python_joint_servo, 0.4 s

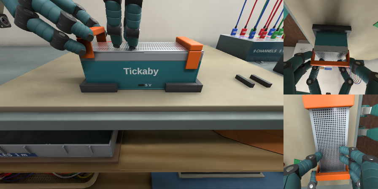R joints 114 42 -73 109 -81 84 92, 400 24 94, -1 11 -99, -100 0 1, 36, tips 0 -27 145, 12 26 146, -12 27 146. L joints 89 86 -71 127 -54 37 42, 398 82 95, 1 -78 -63, 100 0 0, 73, tips 0 44 145, 12 -46 147, -12 -45 147. Torso joints 423. Base. Head 0 33. Camera 190 0 116, 83 0 -55, 0 -100 0
right.servo_j([1.988, 0.732, -1.274, 1.907, -1.411, 1.465, 1.610])
right.gripper.move(0.036)
right.move_thumb(0.000, -0.027, 0.145)
right.move_index(0.012, 0.026, 0.146)
right.move_middle(-0.012, 0.027, 0.146)
left.servo_j([1.546, 1.495, -1.242, 2.225, -0.946, 0.638, 0.740])
left.gripper.move(0.073)
left.move_thumb(0.000, 0.044, 0.145)
left.move_index(0.012, -0.046, 0.147)
left.move_middle(-0.012, -0.045, 0.147)
torso.move(0.423)
base.move(0.000, 0.000, 0.000)
head.move(0.001, 0.584)

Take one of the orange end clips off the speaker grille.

right.servo_j([1.997, 0.771, -1.241, 1.942, -1.390, 1.464, 1.614])
right.gripper.move(0.094)
right.move_thumb(0.000, -0.052, 0.145)
right.move_index(0.012, 0.077, 0.141)
right.move_middle(-0.012, 0.051, 0.147)
left.servo_j([1.583, 1.554, -1.217, 2.258, -0.933, 0.654, 0.804])
left.gripper.move(0.058)
left.move_thumb(0.000, -0.003, 0.129)
left.move_index(0.012, -0.007, 0.138)
left.move_middle(-0.012, -0.006, 0.138)
